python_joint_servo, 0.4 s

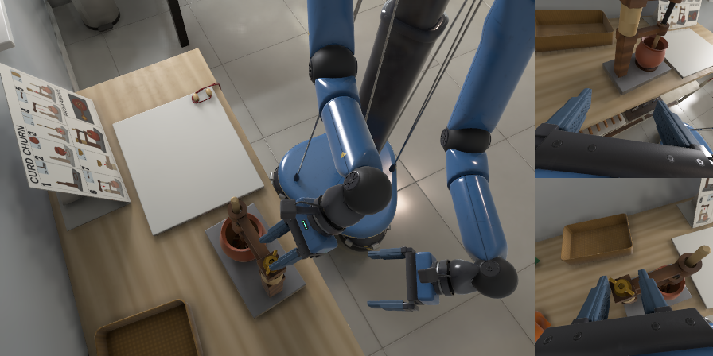R joints -41 49 61 -42 -94 -115, 670 100 344, 58 -38 -72, -54 -84 0, 44. L joints 31 15 88 56 -98 100, 559 288 212, 42 -71 -57, -86 -50 -1, 94. Torso joints 778. Base. Camera 822 215 1054, -34 -28 -90, -61 80 -2
right.servo_j([-0.716, 0.850, 1.072, -0.734, -1.636, -2.013])
right.gripper.move(0.044)
left.servo_j([0.540, 0.265, 1.540, 0.981, -1.707, 1.753])
left.gripper.move(0.094)
torso.move(0.778)
base.move(0.000, 0.000, 0.000)

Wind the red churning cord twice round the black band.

right.servo_j([-0.658, 0.619, 1.581, -0.597, -1.825, -2.299])
left.servo_j([0.539, 0.266, 1.538, 0.981, -1.706, 1.752])
